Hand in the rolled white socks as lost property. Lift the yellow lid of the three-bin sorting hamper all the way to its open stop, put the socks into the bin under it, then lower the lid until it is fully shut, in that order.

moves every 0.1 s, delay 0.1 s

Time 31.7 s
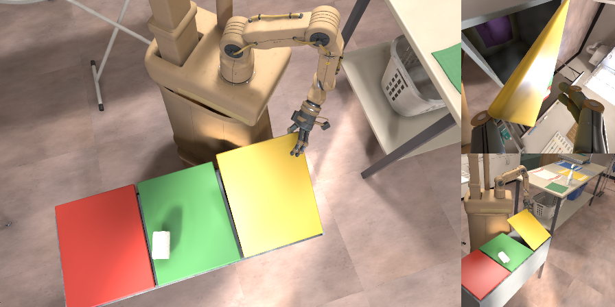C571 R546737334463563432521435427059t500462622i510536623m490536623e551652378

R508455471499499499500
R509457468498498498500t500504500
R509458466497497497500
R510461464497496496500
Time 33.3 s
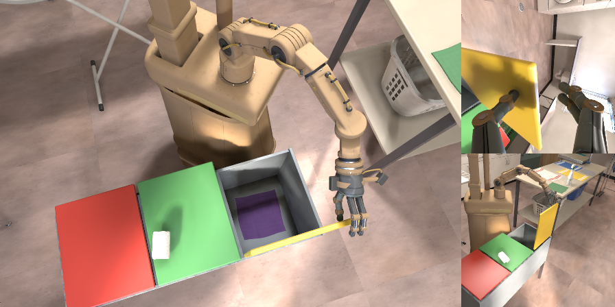C571 R564686267506552415514415449057t500464622i510536623m490536623e529642357

R505499484497496497500
R504500489498497498500
R502501492t500501500
R502501493499499499500
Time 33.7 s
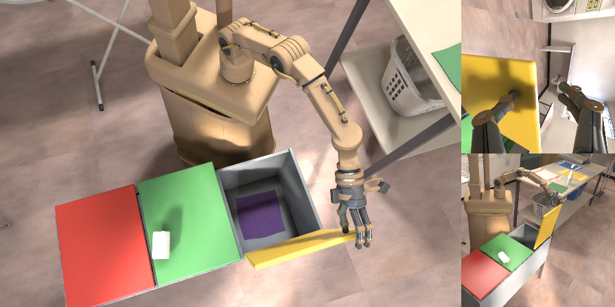C571 R565686262512549414514413453058t500464622i510536623m490536623e529646353

R503502493
hold
Rt500504501
hold
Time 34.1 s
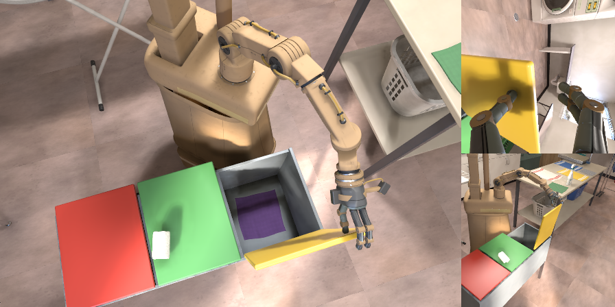C571 R566685261513548414514413453060t500462621i510536623m490536623e529647353

hold
R498498499500502498500t500505501
R491494505501504496500t500503501i500502500m500502500
R480492507502506494500
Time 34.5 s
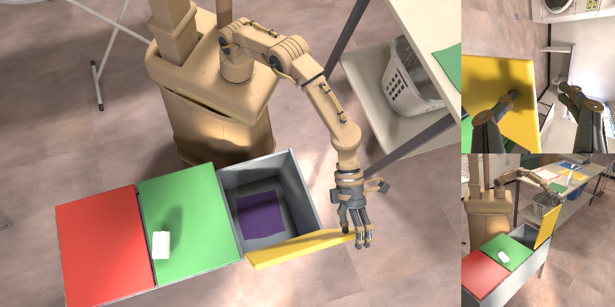C571 R565685262513549414511413452058t500464622i510536623m490536623e529646353

R471492507504509491500t500498500i500502500m500502500
R465495504506512489500t500494500i500503500m500503500
R462497500507513488500t500496500i500501500m500501500
R461499498506513488500t500493500i500505500m500505500
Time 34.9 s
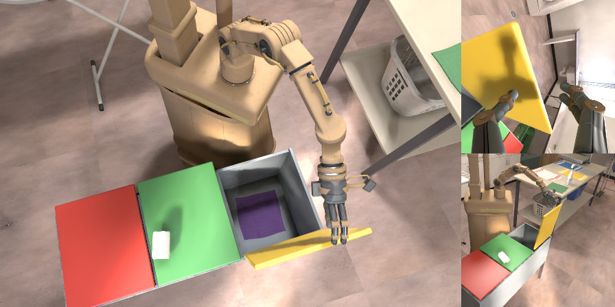C571 R551682264508553416491416446062t500462623i510539623m490539623e523638357

R459501498506513488500t500497500i500503500m500503500
R456502498506513488500t500492499i500507500m500507500
R453502498505513488500t500498500i500502500m500502500
R451503499504514488500t500493500i500507500m500506500
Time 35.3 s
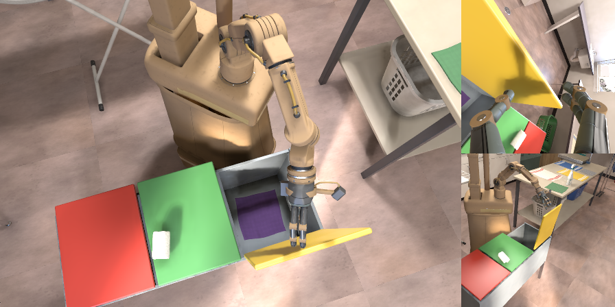C571 R532682264503559419465425444073t500455622i510543623m490543623e515634358

R449505500504514488500t500499500i500501500m500501500
R448506500503514488500t500494500i500506500m500506500
R449506500502515488500t500499500i500501500m500502500
R451507501502515489500t500494500i500507500m500507500
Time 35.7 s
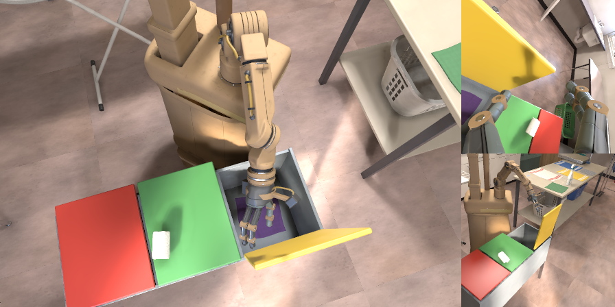C571 R509684265498562422440437451082t500451623i510548623m490547623e506632359

R452508501502515489500t500491500i500509500m500509500
R453509501501515489500
R454510502501515489500
R455511504501514489500
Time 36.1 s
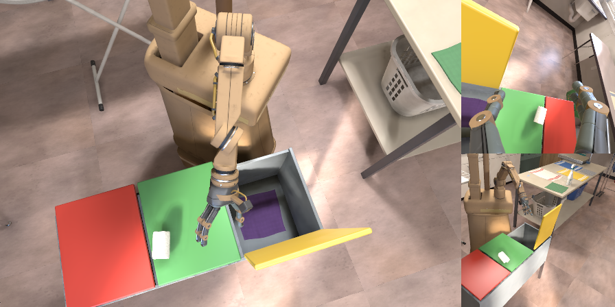C571 R488688266492564424420451466099t500442623i510556623m490556623e499632359

R456511504500514490500
R457511505499513490500
R458512506498513490500
R458513506497513490500
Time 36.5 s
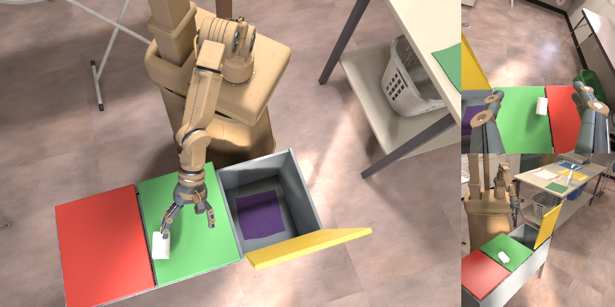C571 R468693268488565425408465484101t500442623i510557623m490557623e491634357

R457513507497513490500
R458513508496513490500
R461513507496512490500
R469510505496509493500
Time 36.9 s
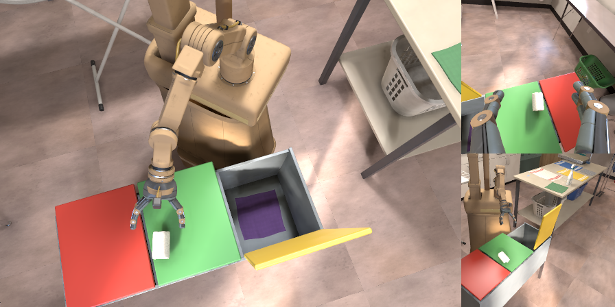C571 R449698272484563424402481504101t500441623i510557623m490557623e483638356

R479506504497506495500
R490503502498504497500
hold
hold
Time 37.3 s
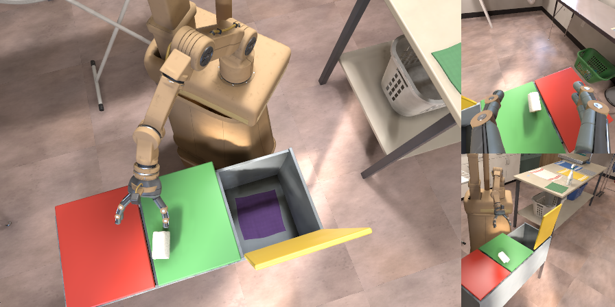C571 R440701274483561423401488513101t500441623i510557623m490557623e477642356

hold
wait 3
R502500499
hold
hold
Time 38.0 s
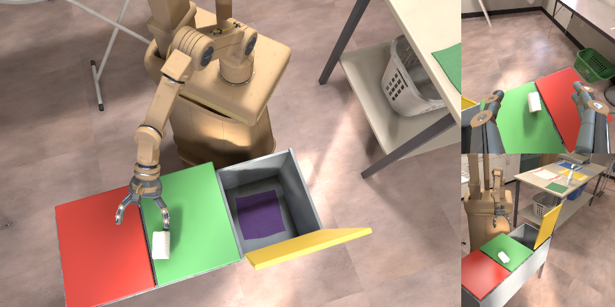C571 R441701273483561423402488513101t500441623i510557623m490557623e477641356

hold
R501501500
R501505500e500505500
R501510500e500510500
R501514500e500515500
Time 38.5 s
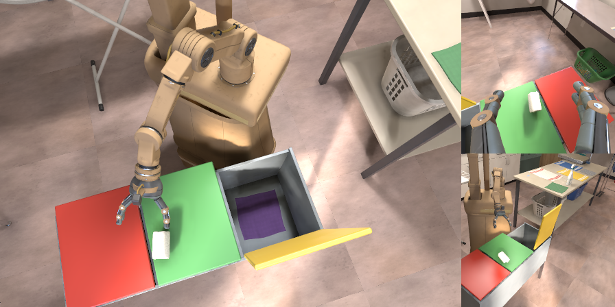C571 R441703273483561423402488513101t500441623i510557623m490557623e477642356

R501518500e500519500
R501523500e500522500
R501526500e499523499
R501525500e499522499
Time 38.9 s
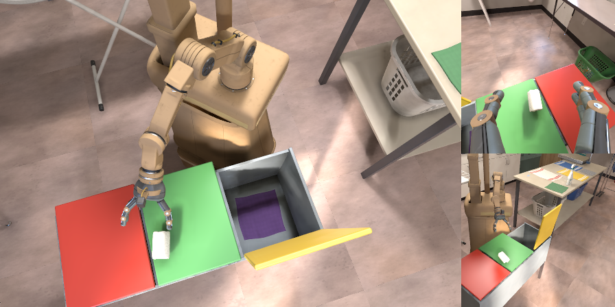C571 R441712274483561423402488513101t500441623i510557623m490557623e477651356

R501522499e500521499
R501520499e500520500
R501518500e500519501
R501519500e500519501
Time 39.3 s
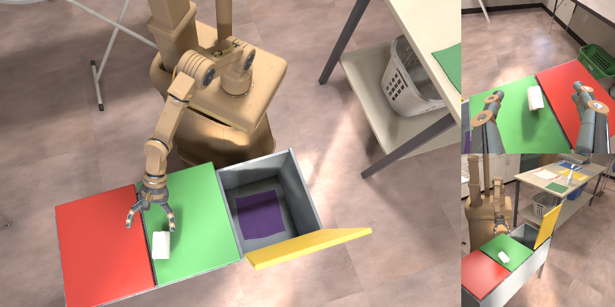C571 R441722273483561423402488513101t500441623i510557623m490557623e477660356

R501519500e500519500
R501518500e500519500
R501519500e500520500
R501520500e500521500
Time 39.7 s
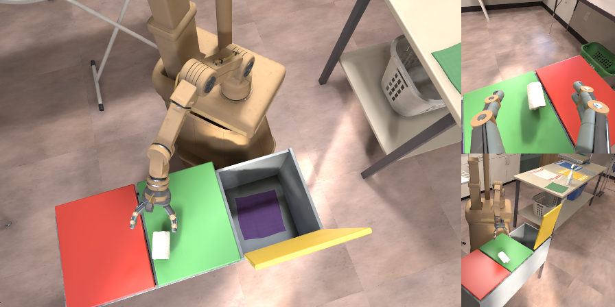C571 R441730274483561423402488513101t500441623i510557623m490557623e477669356

R501521500e500521500
R501521499e500521500
R501520499e500521500
R501520500e500521500
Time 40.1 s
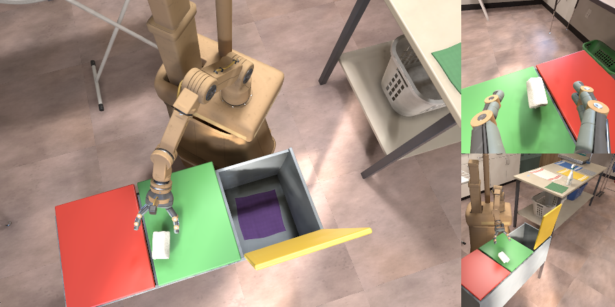C571 R441740273483561423402488513101t500441623i510557623m490557623e477678356

R501522500e500521500
R500521500e500521500
R500520500e500520500
R501519500e500519500
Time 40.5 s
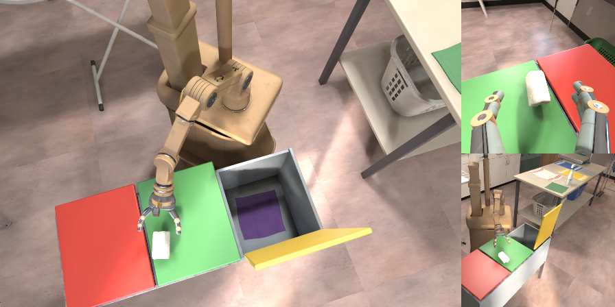C571 R441749273483561423402488513101t500441623i510557623m490557623e477688356

R501517500e501518500
R501513500e501517502
R501508500e501512501
hold
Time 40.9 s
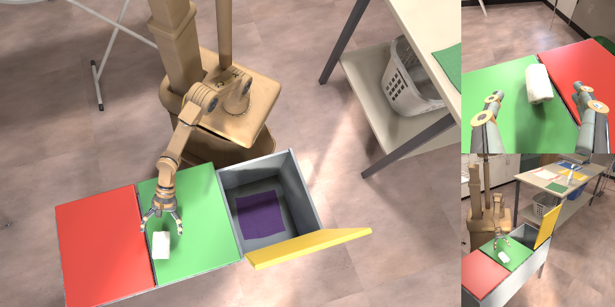C571 R441756274483561423402488513101t500441623i510557623m490557623e477696356

hold
hold
hold
R499508494500499500500t500503500i500497500m500497500
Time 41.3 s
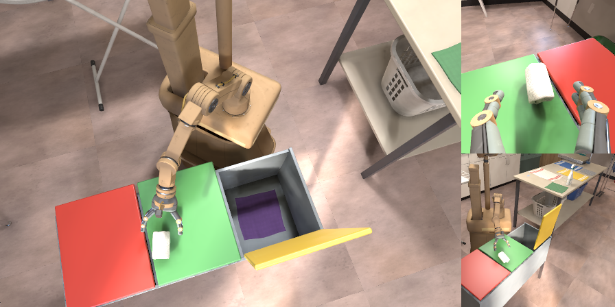C571 R441756274483561423402488513101t500441623i510557623m490557623e478697356

R498516488t500504501i500498501m500498501
R497519484500499501500t500502500i500499500m500499500
R497520483500498501500t500503499i500496499m500496499
R497518483500499500500i500497499m500497499
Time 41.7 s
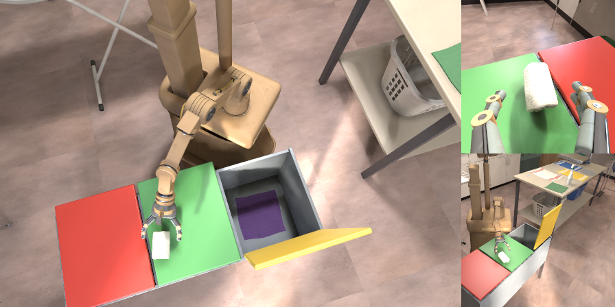C571 R440763268484561423401488511096t500445623i510555624m490555624e476703352

R497516484t500503499i500496499m500496499
R498512487t500503500i500495500m500495500
R499508490t500503500
R500504494t500503500
